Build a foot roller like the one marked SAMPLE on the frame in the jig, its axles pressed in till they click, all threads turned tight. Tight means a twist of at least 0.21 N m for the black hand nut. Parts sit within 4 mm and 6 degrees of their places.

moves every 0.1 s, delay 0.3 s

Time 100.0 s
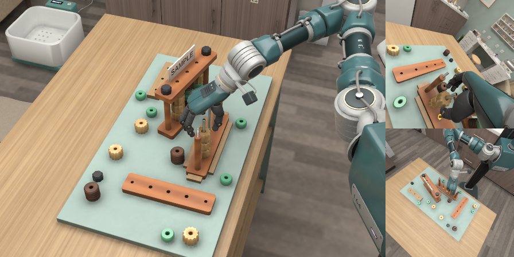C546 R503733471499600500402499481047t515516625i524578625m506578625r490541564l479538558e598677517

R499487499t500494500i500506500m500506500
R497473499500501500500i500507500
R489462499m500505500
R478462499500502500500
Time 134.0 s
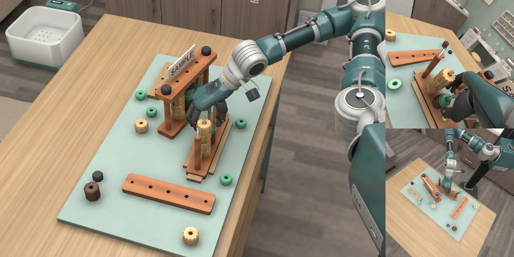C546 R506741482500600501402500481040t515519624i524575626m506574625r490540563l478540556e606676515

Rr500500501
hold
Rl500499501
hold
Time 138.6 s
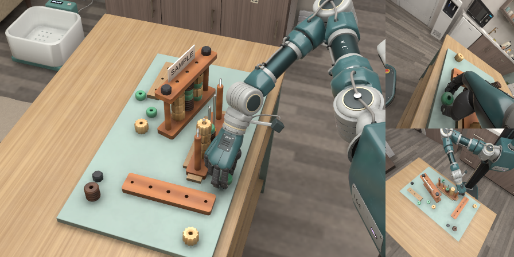C546 R518759450499600500448500415029t515521625i524565626m506565625r490541566l478539560e587679518

R500491499t501514497i499492499m500495498l501501497
R500482499t501509498i499495499m500496498r500500497
R501472499r500500497l501500498e513501499
R501465500r500500497l500500498e516502499
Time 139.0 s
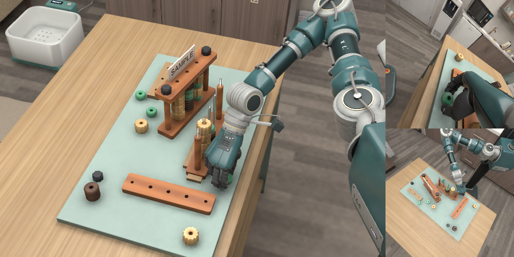C546 R517758450500600500448500415027t515522625i524564625m506565625r490541565l478539559e587679518

R499458503r500500497l500500498e514503498
R498454504
R497455507500505500500t501511498i499494498r500501497l500501498
R497461509500510499500t501512498m499495499l500501498
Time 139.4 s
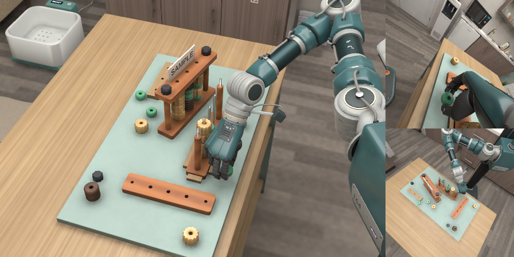C546 R517748450499600500448500415027t515522624i524564626m507564625r490541561l479540556e592680518

R497468511500515499500t501513498i499493498r500501497l500501498
R496473513500517500500t501511498i499494499m500496499l500501498
R495476516500518500500t501509499i499495499m500497499r500501498
R493480519500518500500
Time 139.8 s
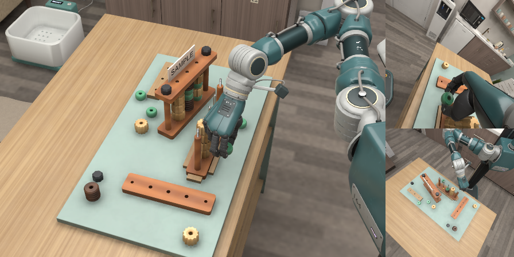C546 R516730453499600500442500419026t515522624i524564625m506564625r490541558l478541553e597680517

R492485523500519500500t501509498e511499497
R491489525500519500500e512500498
R491492527500519500500e509498497
R491494527501518500500e509496498
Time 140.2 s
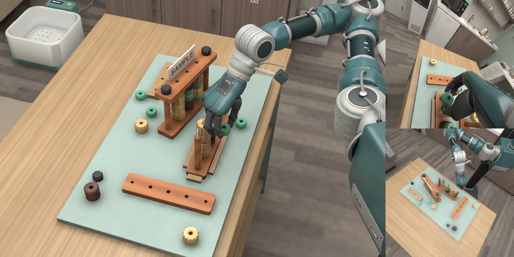C546 R514720460500600500423500436027t515522625i523564626m506564625r490542556l478542551e602679516

R491495527501518500500e507495498
R492496526501518500500e505495498
R493503522500515500500e503496498
R494508516500510500500e503497499
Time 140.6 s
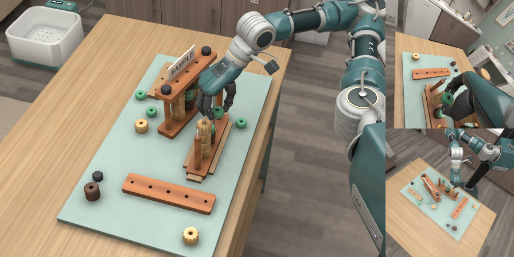C546 R510717472500600500409500459026t515522624i523564626m506564625r490542556l478542551e606678515

R497507509501505500500e501498499
R499503503e500501500
hold
hold
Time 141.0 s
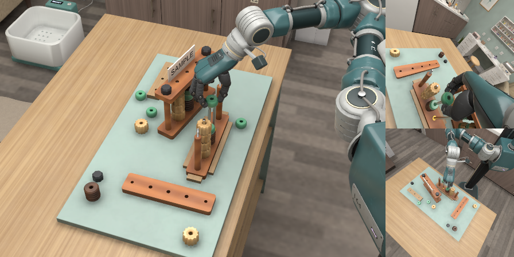C546 R507717481500600500402500479026t515522624i523564626m506564625r490542556l478542551e608676515

hold
hold
hold
R500501498
R499503498
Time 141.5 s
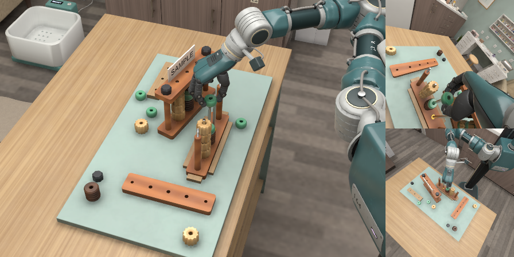C546 R507718482500600501402500480026t515522624i523564626m506564625r490542556l478542551e607676515

R499504498
R499505499500500501500
R499505499
R500505499
R500505499
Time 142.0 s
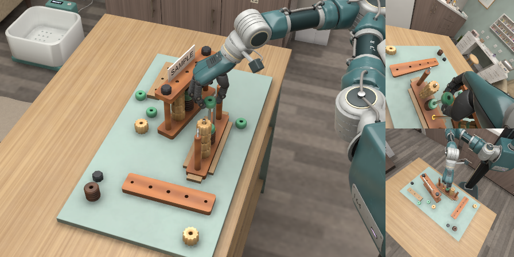C546 R507720482500600500402500480026t515522624i523564626m506564625r490542556l478542551e607676515

R501505499
R501504499
hold
hold
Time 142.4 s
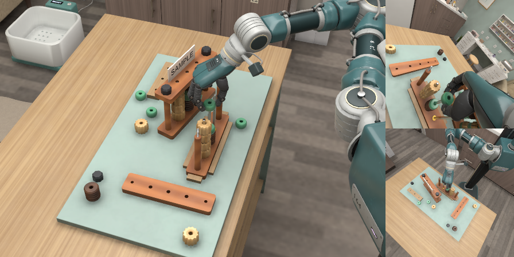C546 R506722482499600500402499480026t515522624i523564626m506564625r490542556l478542551e607676515

hold
R500513499
R500526499i499494498
R500531499
R500527498i499493498r499501500
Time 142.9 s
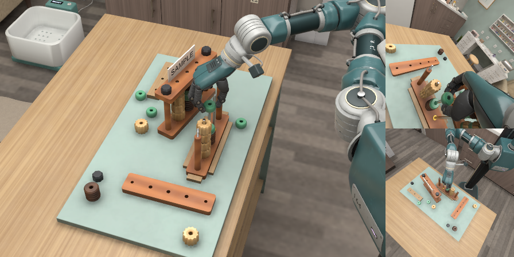C546 R507723482499600500402499480026t515522624i523564626m506564625r490542556l478542551e608676514

R501522498
R501517499t501509499
R500510499
hold
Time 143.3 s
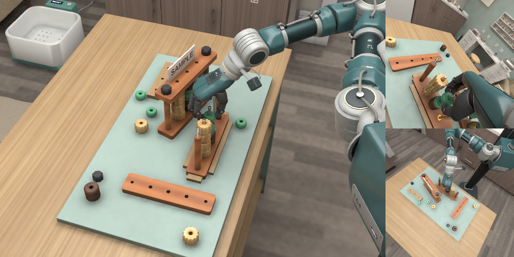C546 R506734482499600500402500480026t515522624i523564626m506564625r490542556l478542551e607675515

hold
hold
Rt501505499i500497499m500499499
Rt500500499i500499500m500499500
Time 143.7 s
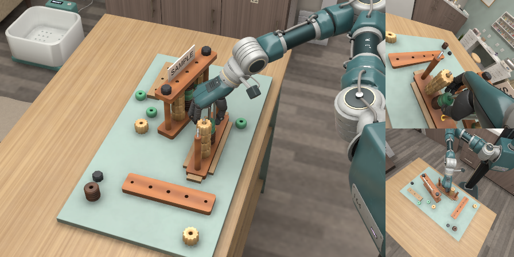C546 R506739482499600500402499480027t515522625i523563626m506564625r490543556l478542551e606675515

Rt500499500i500501500m500501500
Rt500499500i500502500m500502500
Rt500498500i500503500m500503500
Rt500498500i500503500m500503500
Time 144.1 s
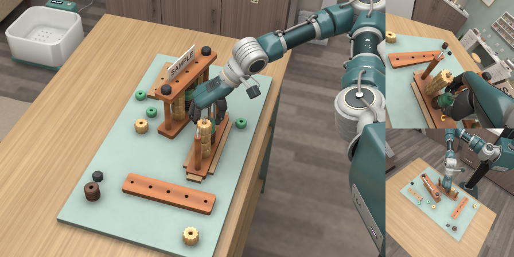C546 R506739482499600500402499480028t515521625i524564626m506565625r490543556l478542551e606675515

Rt500495500i500509500m500508500r500498503l500499501
Rt500498500r501497504l501498505
Rt501501500r500498506l500499504
Rl500499503
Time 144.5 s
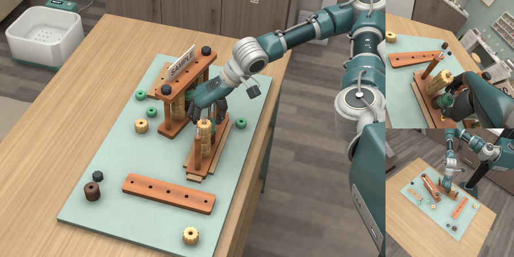C546 R506739482499600500402499480033t514519625i524567626m506567625r490543556l478542551e606675515

R501497499l500500502
R501493499t500501500r500500502e503505500
R500489498r500500502l501500502e503503500
R500488498r500500502e502502500
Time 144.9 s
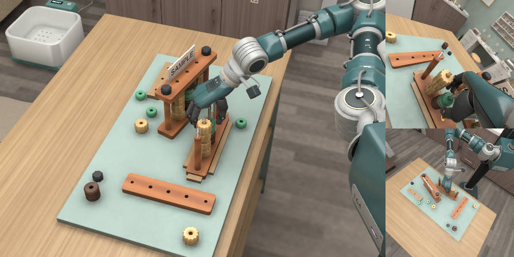C546 R506739482499600500402499480041t515518625i524575626m506574625r490540562l478540556e606675515

R500491499r500500502l500500502e502501500
R500494499r500500502e502501500
Rl500500501e501500500
hold
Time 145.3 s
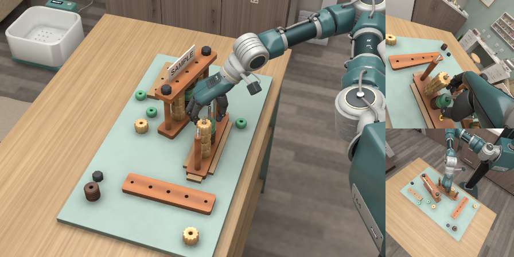C546 R506735482499600500402499480040t515519625i524575626m506574625r490540564l478539558e607676515

hold
R499488498t500495500i500505500m500505500
R498475498t500492500i500508500m500509500
R494464495
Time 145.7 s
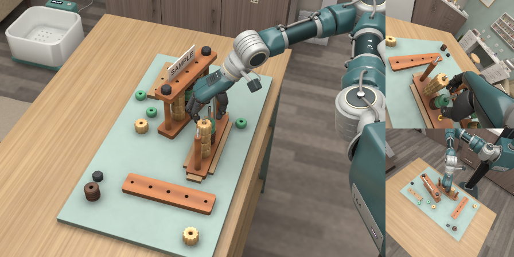C546 R506734482499600500402499480040t515519625i524575626m506574625r490540566l478539559e607676515

R488460492
R477462486t500498500
R467470480
R459484475500499499500
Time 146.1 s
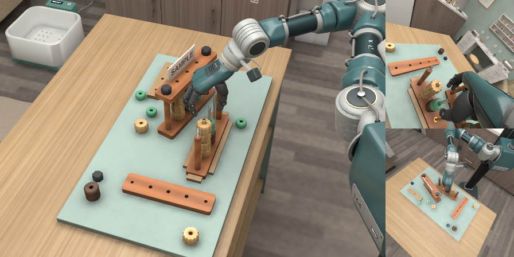C546 R505723481499600501402499480055t515512625i524582626m506583625r490540566l478539559e606676515

R455497473
R455508473500499500500
R456514473
R458518474
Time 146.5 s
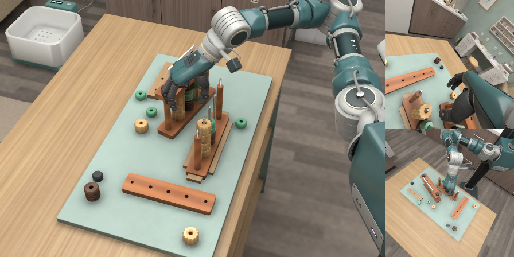C546 R491713473500600501402500479057t515511625i524582626m506583625r490540566l478539559e588678518

R459521474
R460523475
R460524475500499501500
R460524476e461515482
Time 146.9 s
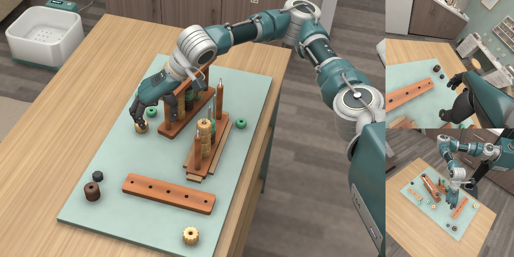C546 R472719462500600500402500479057t515511625i524582626m506583625r490540566l478539559e564684516

R460524476e461512479
R460523476
R461523476
R464522478
